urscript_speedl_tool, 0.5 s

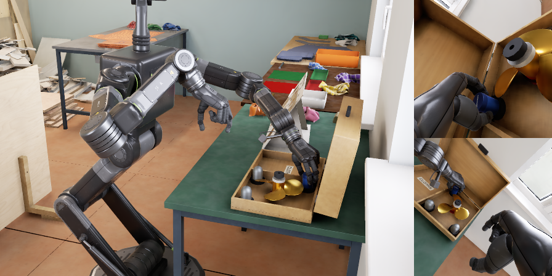R 33 474 1321, 0 100 0, 99 0 -15, 41, tips 15 8 124, 15 85 126, 6 43 74, -10 40 66, -21 39 60. L 360 701 1449, 30 95 -8, -37 20 91, 30, tips 15 -24 124, 24 -69 125, 6 -69 125, -10 -42 56, -22 -41 52. Base. Camera 1556, 1 36 93, 100 -2 0

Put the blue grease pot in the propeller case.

speedl(in_tool([0.000, 0.000, 0.000, 0.00, 0.00, 0.00]), a=5) # right
rq_move(145) # right
set_thumb([0.000, 0.000, 0.000]) # right
set_index([0.000, 0.000, 0.000]) # right
set_middle([0.000, 0.000, 0.000]) # right
set_ring([0.000, 0.000, 0.000]) # right
set_little([0.000, 0.000, 0.000]) # right
speedl(in_tool([0.003, 0.004, 0.015, 0.00, 0.00, 0.00]), a=5) # left
rq_move(214) # left
set_thumb([0.000, 0.000, 0.000]) # left
set_index([0.000, 0.000, 0.000]) # left
set_middle([0.000, 0.000, 0.000]) # left
set_ring([0.000, 0.000, 0.000]) # left
set_little([0.000, 0.000, 0.000]) # left
set_base([0.000, 0.000, 0.000])
